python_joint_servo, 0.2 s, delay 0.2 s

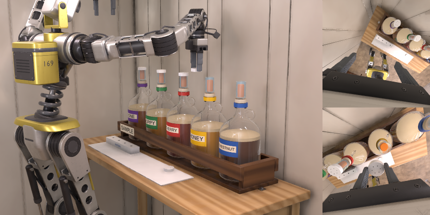R joints 106 78 -86 92 95 -109 43, 394 -459 428, 0 1 -100, -48 -88 -1, 44. L joints 150 12 -127 57 -32 110 -144, 427 123 671, 0 0 -100, 0 -100 0, 110. Torso joints 462. Base. Camera -1051 -1481 589, 75 63 -18, 64 -77 -1
right.servo_j([1.857, 1.365, -1.509, 1.606, 1.653, -1.911, 0.757])
right.gripper.move(0.044)
left.servo_j([2.625, 0.206, -2.209, 0.994, -0.565, 1.920, -2.522])
left.gripper.move(0.110)
torso.move(0.462)
base.move(0.000, 0.000, 0.000)

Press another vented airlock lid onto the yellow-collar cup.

right.servo_j([1.816, 1.325, -1.511, 1.382, 1.572, -1.875, 0.559])
right.gripper.move(0.035)
